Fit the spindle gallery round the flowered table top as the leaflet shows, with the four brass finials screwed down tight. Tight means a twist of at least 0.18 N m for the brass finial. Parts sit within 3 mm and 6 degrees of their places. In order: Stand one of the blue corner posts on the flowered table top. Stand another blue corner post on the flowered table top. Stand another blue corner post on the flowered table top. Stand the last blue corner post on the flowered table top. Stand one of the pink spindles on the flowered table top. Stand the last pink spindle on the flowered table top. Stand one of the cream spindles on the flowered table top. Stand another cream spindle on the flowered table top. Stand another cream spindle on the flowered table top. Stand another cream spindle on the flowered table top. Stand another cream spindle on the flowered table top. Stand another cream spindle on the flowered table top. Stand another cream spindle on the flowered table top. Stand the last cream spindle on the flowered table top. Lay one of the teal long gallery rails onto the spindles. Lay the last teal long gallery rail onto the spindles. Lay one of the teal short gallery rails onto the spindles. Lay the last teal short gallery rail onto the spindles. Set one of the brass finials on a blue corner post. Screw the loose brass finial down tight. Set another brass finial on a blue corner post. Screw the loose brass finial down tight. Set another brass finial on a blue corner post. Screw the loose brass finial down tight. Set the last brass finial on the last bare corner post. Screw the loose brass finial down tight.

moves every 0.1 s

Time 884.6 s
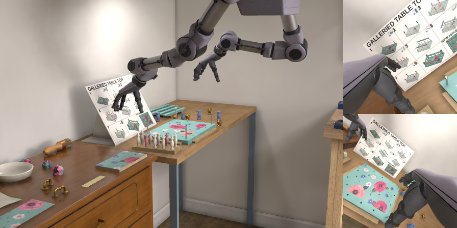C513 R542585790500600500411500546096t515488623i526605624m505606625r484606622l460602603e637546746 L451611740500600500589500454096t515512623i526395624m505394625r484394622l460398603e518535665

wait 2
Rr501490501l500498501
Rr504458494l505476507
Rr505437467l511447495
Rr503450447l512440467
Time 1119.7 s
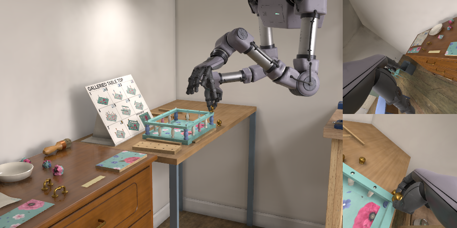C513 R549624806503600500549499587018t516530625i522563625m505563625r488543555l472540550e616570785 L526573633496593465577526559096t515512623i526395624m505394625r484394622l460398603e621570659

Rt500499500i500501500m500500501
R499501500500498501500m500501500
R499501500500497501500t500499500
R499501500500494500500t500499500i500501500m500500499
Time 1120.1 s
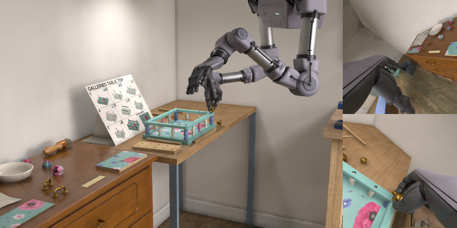C513 R549624806502600500546499589022t515528625i522565625m505565626r488543555l472540550e617570785 L526573633496593465577526559096t515512623i526395624m505394625r484394622l460398603e621570659

R499500499500486500500t500498500i500502500m500501500
R500500499500475500500t500496500i500504500m500503499
R501500499499462500500i500502500
R501500499500453500500m500502499
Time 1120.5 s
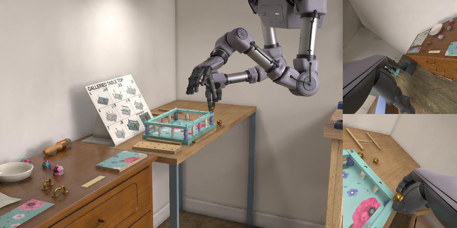C513 R548624806503600500523499597027t515526625i522568625m505568625r488543555l472540550e624568784 L526573633496593465577526559096t515512623i526395624m505394625r484394622l460398603e621570659

R501500500500448501500r500498504l500499503
R502500499500447501500m500500501r500497506l500499504
R502500500499446501500t500501500r500498507l500499505
R501500500499447501500i500501500r500499506l500499505
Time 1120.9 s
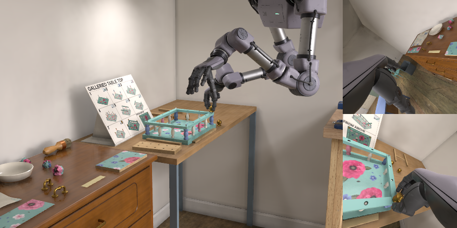C513 R549625806502600502445500584029t515525625i522568625m505569626r489541561l473539554e642561790 L526573633496593465577526559096t515512623i526395624m505394625r484394622l460398603e621570659

R501500501499446501500l500499504
R501499501499446501500r500500503l500499503
R501499500499447501500
R501499500499447501500r500500501
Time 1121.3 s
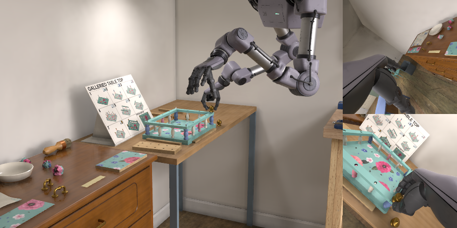C513 R549624806501600502405500532029t515525625i522569625m505569626r489540565l473538559e649551811 L526573633496593465577526559096t515512623i526395624m505394625r484394622l460398603e621570659

R501500501499446500500l500500501
R501499502499447500500
R500499501498448499500
R500499501498448499500
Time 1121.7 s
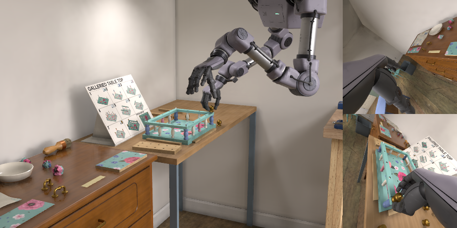C513 R549625806499600502413500451029t515525625i522569625m505569626r489540566l473538560e639539837 L526573633496593465577526559096t515512623i526395624m505394625r484394622l460398603e621570659

R499499501499449499500
R500500501499449499500
R500499500499449499500
R500499500499447498500
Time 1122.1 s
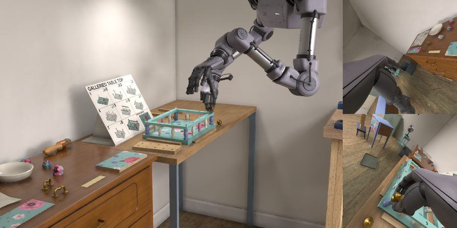C513 R549625806498600501465500406029t515525625i522569625m505569626r489540566l473538560e619530852 L526573633496593465577526559096t515512623i526395624m505394625r484394622l460398603e621570659

R500498500499445498500
R500499499499446498500
R500499500500447498500
R499499500500447498500
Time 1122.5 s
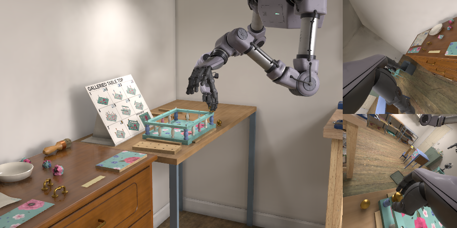C513 R549625806498600500539500408029t515525625i522569625m505569626r489540566l473538560e608543845 L526573633496593464577526559096t515512623i526395624m505394625r484394622l460398603e621570659

R499499500501456498500
R500499500501467499500
R501500501501480499500
hold
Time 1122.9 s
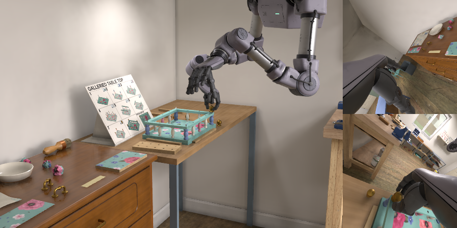C513 R549624806499600499577500436029t515525625i522569625m505569626r489540566l473538560e604555832 L526573633496593464577526559096t515512623i526395624m505394625r484394622l460398603e621570659

hold
R500499500
Rt500502499m500498499
Rt500506499i500496500m500495499
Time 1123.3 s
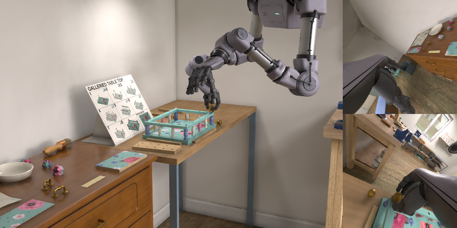C513 R549624806500600500579500438027t515527624i522568625m505568625r489540566l473538560e603555831 L526573633496593465577526559096t515512623i526395624m505394625r484394622l460398603e621570659

Rt500505500m500495500
R500500500500501500500i500496500m500496500
Rt500499500i500499500m500501500
R500500500500501500500t500504498i500498499m500498499r500500499l500500499
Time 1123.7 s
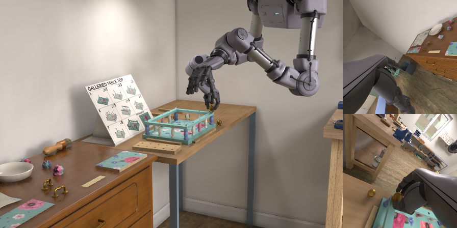C513 R549624806500600500578500438022t515529625i522566625m505565625r489540566l473538560e603555831 L526573633496593465577526559096t515512623i526395624m505394625r484394622l460398603e621570659

Rt501510497i500495499m500496498r500500497l500500497
R500500500500501500500
R500500500500502500500r500500497l500500497
R500500500500506500500m500496499r500500497l500500498
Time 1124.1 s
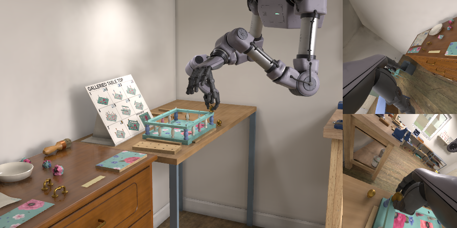C513 R549624806500600500577500436020t515530624i522565625m505564625r489540562l473538556e604555832 L526573633496593465577526559096t515512623i526395624m505394625r484394622l460398603e621570659

R500500500500512500500t501509498l500500498
R500500500500527500500t501510498i500495499r500500497l500500498
R501500500500543500500m500495498l500501498
R501500500500553500500t501511497i500494498r500501497l500501498
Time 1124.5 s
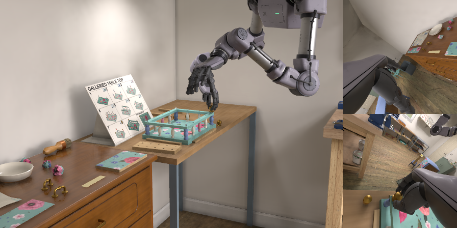C513 R549624806500600501542501409019t515530624i522565625m505563625r489540559l473538554e607547841 L526573633496594465577526559096t515512623i526395624m505394625r484394622l460398603e621570659

R500500499500556500500t501512496i499493498m500495498l500501498
R500501499499555501500t502513496m500494498r500501498l500501498
R500500499499556501500r500501498
R500500499499554501500l500501499
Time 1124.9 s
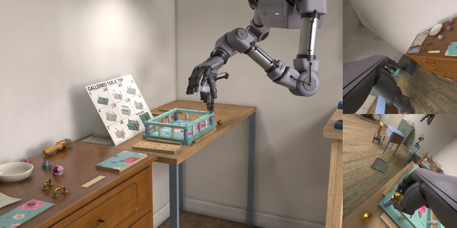C513 R549624806501600501466501406019t515530624i522565625m505563625r488542556l472539551e615531853 L526573633496594465577526559096t515512623i526395624m505394625r484394622l460398603e621570659

R500500498500553501500r500501499
R499500498500550502500
R499500498500550502500
R499500498501551501500
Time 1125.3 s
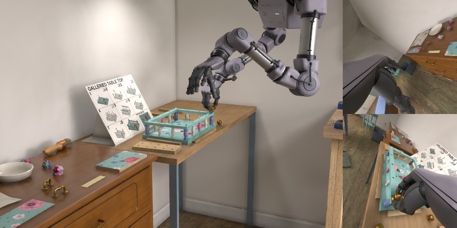C513 R549624806501600499413501451019t515530624i522564625m505563625r488543556l472540551e635536843 L526573633496594465577526559096t515512623i526395624m505394625r484394622l460398603e621570659

R499500498501554501500
R498500498501555501500
R498500499501556501500
R498500499501557501500
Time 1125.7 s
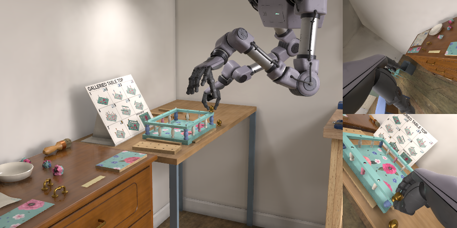C513 R549624806501600499403501524019t514530624i522564625m505563625r488543556l472540551e648548817 L526573633496593465577526559096t515512623i526395624m505394625r484394622l460398603e622570659

R498500499502556501500
R497500499502556500500
R497500500501557500500
R498500500501556500500
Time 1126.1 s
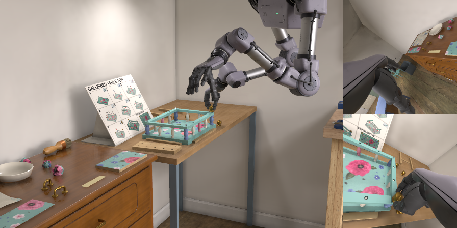C513 R549624806500600499441501581019t514530624i522564625m505563625r488543556l472540551e644559793 L526573633496593465577526559096t515512623i526395624m505394625r484394622l460398603e622570659

R498500500501556500500
R498500500501556499500
R498500500501555499500t504514496m500496498
R498500500501549499500
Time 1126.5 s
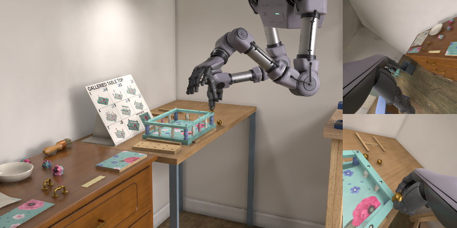C513 R549624806499600500523501597019t514530624i522564625m505563625r488543556l472540551e627567784 L526573633496593465577526559096t515512623i526395624m505394625r484394622l460398603e622570659

R498500500501537499500
R498499501500522499500
R498499501500510499500
hold
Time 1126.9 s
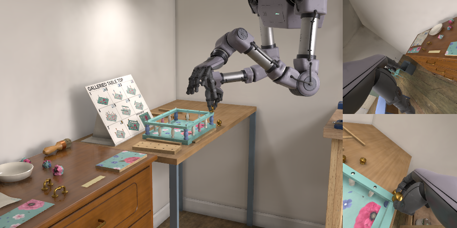C513 R549624806500600500549500587019t514530624i522564625m505563625r488543556l472540551e618570785 L526573633496593465577526559096t515512623i526395624m505394625r484394622l460398603e622570659

hold
R499500500500500500500
hold
hold
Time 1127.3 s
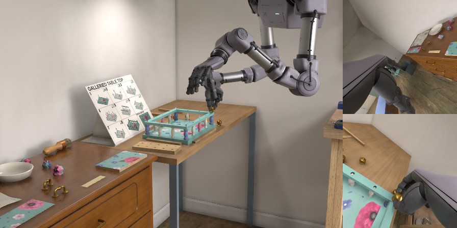C513 R549624806499600500549500587019t514530624i522564625m505563625r488543556l472540551e618570785 L526573633496593465577526559096t515512623i526395624m505394625r484394622l460398603e621570659

Rt505514496
Rt504512497m500495499
Rt502506499i500497500m500498500
R498500501500499500500t499500500i500499500m500501500
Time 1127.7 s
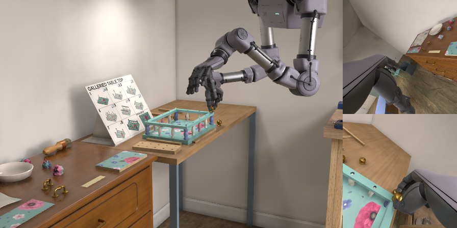C513 R549624806500600500549500587020t515530624i522565626m505564625r488543556l472540551e618570785 L526573633496593465577526559096t515512623i526395624m505394625r484394622l460398603e621570659

R498500501500498499500t499499500i500501500
hold
R499500500500498500500t500499500i500502500m500501500
R500499500500496500500t501498500i500502500m500502500
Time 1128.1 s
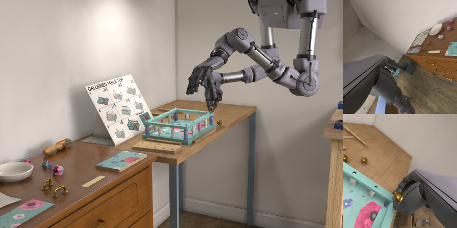C513 R549625806500600500546500589023t514528624i522566625m505566625r488543556l472540551e618570785 L526573633496593465577526559096t515512623i526395624m505394625r484394622l460398603e621570659

R500499500500488500500i500502500
R500500499500478500500t500499500
R501501499500466500500r500499502l500499501
R501501499500455500500
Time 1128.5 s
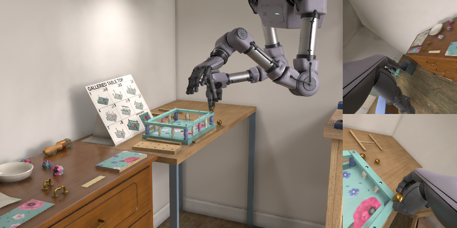C513 R548624806500600500521500598026t514527624i522568625m505567625r488542556l472540551e624568784 L526573633496593465577526559096t515512623i526395624m505394625r484394622l460398603e621570659

R501500500500448500500t500499500r500499504l500499503
R501500500500446501500m500501500r500499505l500499505
R501499500500446501500t501499500i500501500r500499506
R501499500500447501500r500499505l500499504
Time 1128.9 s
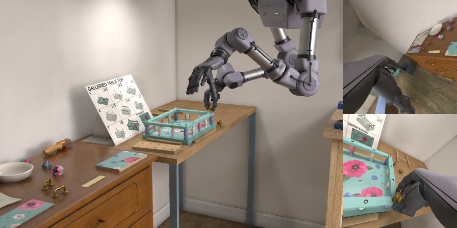C513 R549624806501600500442500581028t515526624i522568625m505568625r489541563l473538556e641561790 L526573633496593465577526559096t515512623i526395624m505394625r484394622l460398603e621570659

R500499500499447501500r500499504l500499503
R501500500499446501500
R501500500499446501500
R501500500499446501500
